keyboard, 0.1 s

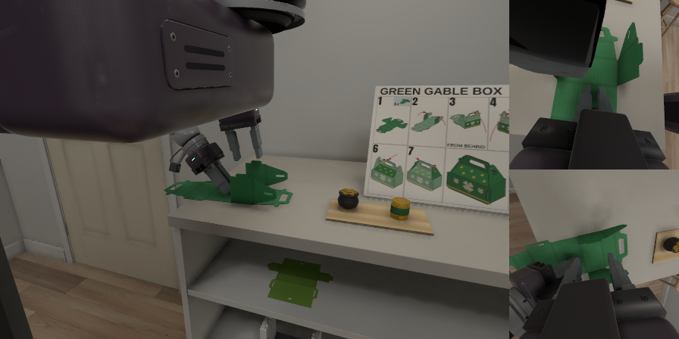R -21 186 716, 20 98 1, 94 -18 -30, 50. L -74 270 698, 60 76 -23, -35 -1 -94, 14. Base. Camera 290, -1 30 95, 100 2 0

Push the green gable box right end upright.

R> d3 r3 s5 j3
